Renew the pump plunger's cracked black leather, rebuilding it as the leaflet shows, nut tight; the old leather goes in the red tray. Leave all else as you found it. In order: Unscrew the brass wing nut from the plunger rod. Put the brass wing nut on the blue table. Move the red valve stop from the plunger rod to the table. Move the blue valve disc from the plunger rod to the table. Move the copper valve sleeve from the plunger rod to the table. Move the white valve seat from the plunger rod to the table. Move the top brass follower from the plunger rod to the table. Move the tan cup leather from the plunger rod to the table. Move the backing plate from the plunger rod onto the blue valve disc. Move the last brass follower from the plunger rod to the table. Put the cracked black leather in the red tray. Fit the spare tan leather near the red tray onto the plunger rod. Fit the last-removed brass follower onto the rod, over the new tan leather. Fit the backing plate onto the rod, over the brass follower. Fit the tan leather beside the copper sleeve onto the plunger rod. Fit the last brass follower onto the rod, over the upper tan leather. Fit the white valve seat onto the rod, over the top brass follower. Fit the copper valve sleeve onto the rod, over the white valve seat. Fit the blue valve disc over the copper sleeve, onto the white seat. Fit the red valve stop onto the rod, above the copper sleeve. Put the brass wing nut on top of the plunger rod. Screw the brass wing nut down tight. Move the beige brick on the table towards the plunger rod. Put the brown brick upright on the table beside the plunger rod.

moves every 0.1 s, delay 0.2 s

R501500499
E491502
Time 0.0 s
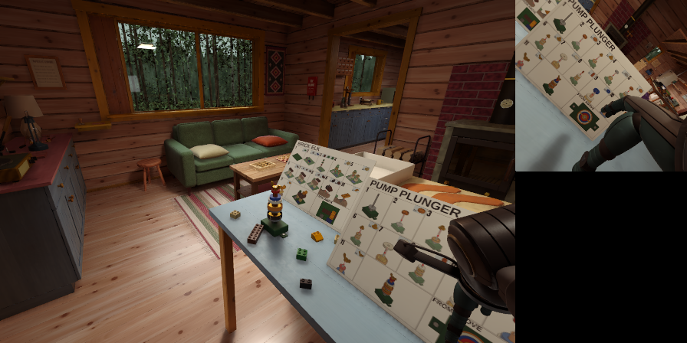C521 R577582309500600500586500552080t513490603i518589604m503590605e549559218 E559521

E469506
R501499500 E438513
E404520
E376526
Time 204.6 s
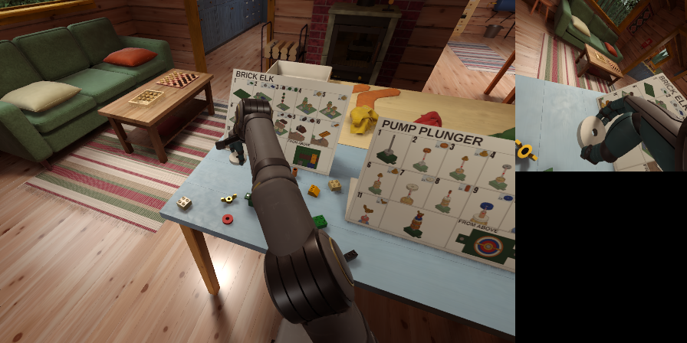C544 R489604376500600501463499593043t513509605i520565605m505565605e519568276 E522544

R537459472499501500500
R535480474
R527501479499501500500
R517514488
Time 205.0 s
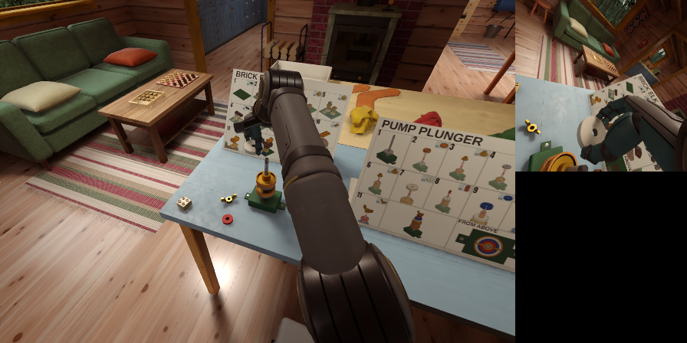C544 R501587366500600501464499593043t513509605i520565605m505565605e526559268 E522544

R508515495
R503510499
hold
R501501500
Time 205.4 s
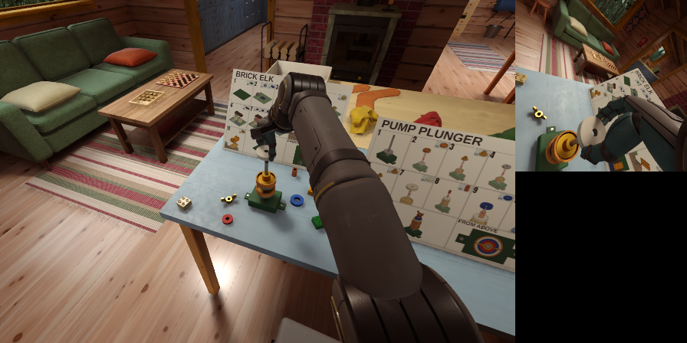C544 R508589361500600500465500594043t513509605i520565605m505565605e531554261 E522544

hold
hold
R502500501
R502500503
R502501503
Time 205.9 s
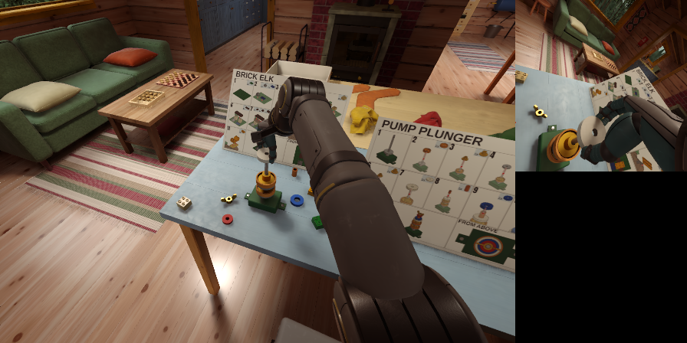C544 R508590361500600500465500594043t513509605i520565605m505565605e531554261 E522544

R501502501e496501500
R501503500
R501504500
R501505500
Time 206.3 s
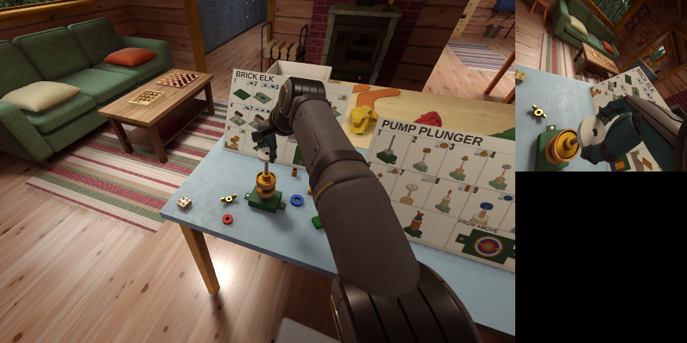C544 R508591362500600500465500594043t513509605i520565605m505565605e531555262 E522544

R501506500
R501506500
R501506500
R501504500
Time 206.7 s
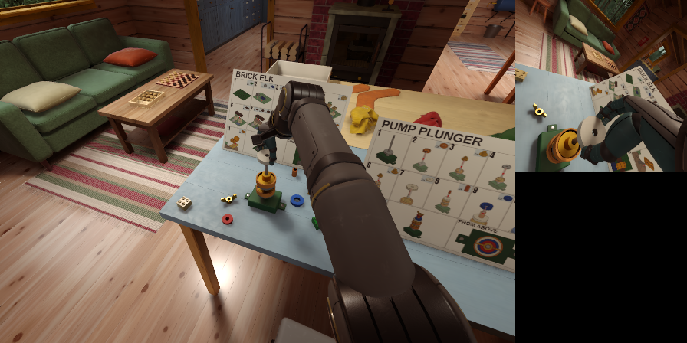C544 R508593362500600500465500594043t513509605i520565605m505565605e530555261 E522544

hold
hold
hold
R501506500
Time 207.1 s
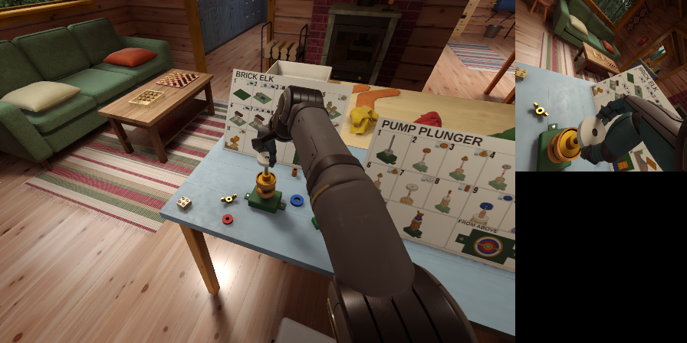C544 R508594362500600500465500594043t513509605i520565605m505565605e530555261 E522544

R501513500
R501524500
R501530500t502512499
R501529500
R502522500
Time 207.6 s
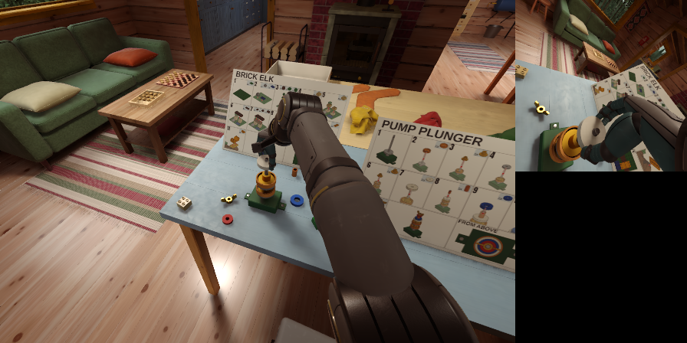C544 R508598362500600500465500594043t513509605i520565605m505565605e530555261 E522544

R502513500
hold
hold
Rt499512499
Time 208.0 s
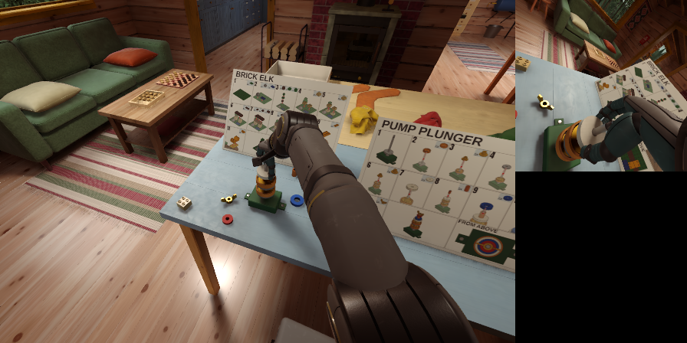C544 R508606362500600500465500594043t514509605i520565605m505565605e530555261 E522544

hold
hold
Rt500506500i500497500m500497500
Rt501500500i500501500m500499500
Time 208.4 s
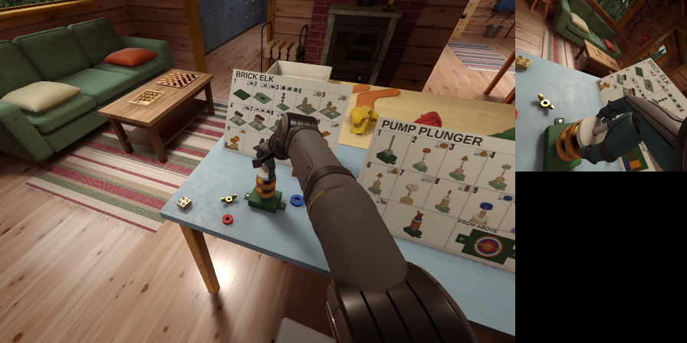C544 R508607362500600500465500594043t513509605i520565605m505565605e530555261 E522544

Rt501499500m500501500
Rt501498500i500502500m500502500
Rt500498500i500502500m500503500
Rt500497500i500503500m500503500
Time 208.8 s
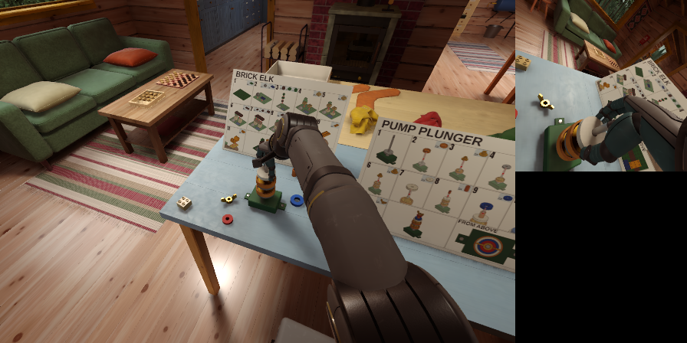C544 R508607362500600500465500594046t513507605i520566605m505566606e530555261 E522544

Rt500493500i500510500m500510500
Rt500495500
Rt499497500
hold
R501494500t499505500i500494500m500493500
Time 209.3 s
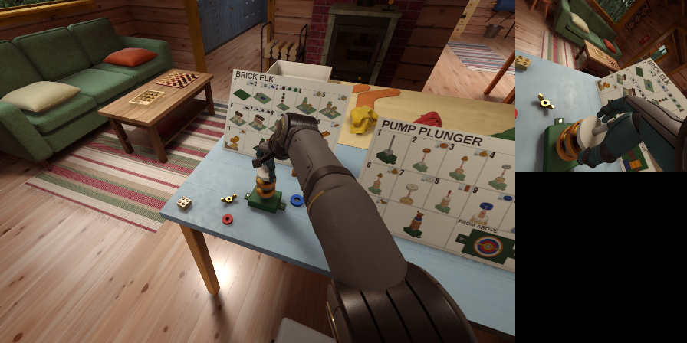C544 R508607362500600500465500594060t514502605i520574605m505575606e530555261 E522544

R501485500t500510500i500488500m500488500
R507476507t500511500i500488500m500488500
R518472518t500510500i500489500m500489500
R530479532500499500500t500509500i500495500m500494500
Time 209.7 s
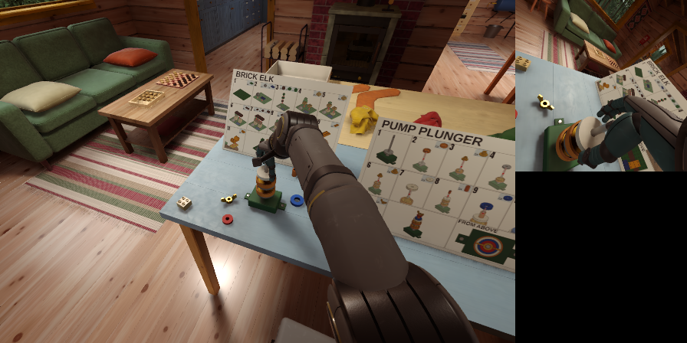C544 R508605362500600500465500594054t513505605i520571605m505571606e530555261 E522544

R539494542t500501500i500498500m500498500
R543509546t500505499i499496499m500496499e502524547
R544521547501499500500t500502500i500499500m500499500e506527549
R541531544t500503499i500498500m500498499
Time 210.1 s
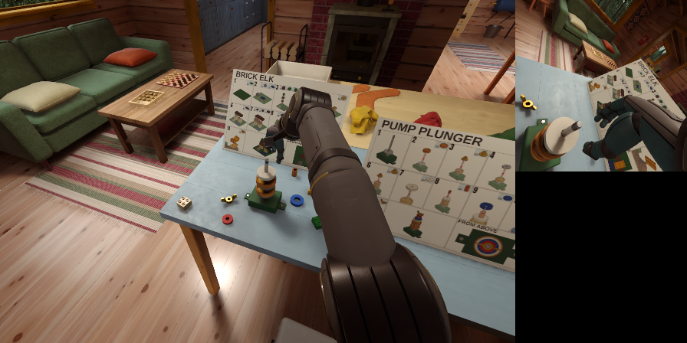C544 R515598370500600500464500593034t513515605i520562605m505562606e530558269 E522544

R536541539501499500500t500507499i500497500m500497499
R528549530t500501500i500501500m500501500
R520553521500499501500
R512548512i500502500
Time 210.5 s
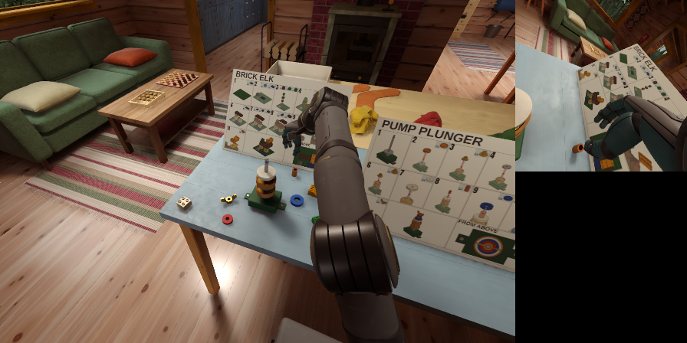C544 R528607385501600500463500593028t513518604i520559605m505559605e532567284 E522544

R506538505
R503524502
hold
R501504500
